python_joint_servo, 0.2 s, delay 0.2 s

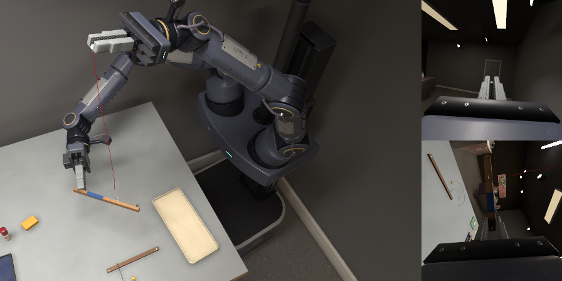R joints 4 66 15 53 65 52 -24, 723 29 204, 35 93 -8, 6 6 100, 17. L joints -25 30 25 40 -105 38 -122, 644 117 766, 95 10 30, 9 -100 3, 9. Torso joints 523. Camera 836 654 1240, -41 -44 -80, -82 56 11
right.servo_j([0.076, 1.155, 0.265, 0.928, 1.143, 0.912, -0.410])
right.gripper.move(0.017)
left.servo_j([-0.433, 0.519, 0.433, 0.695, -1.836, 0.670, -2.130])
left.gripper.move(0.009)
torso.move(0.523)

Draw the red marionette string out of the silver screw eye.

right.servo_j([0.077, 1.163, 0.264, 0.922, 1.140, 0.918, -0.412])
right.gripper.move(0.000)
left.servo_j([-0.435, 0.521, 0.424, 0.694, -1.859, 0.657, -2.103])
left.gripper.move(0.008)
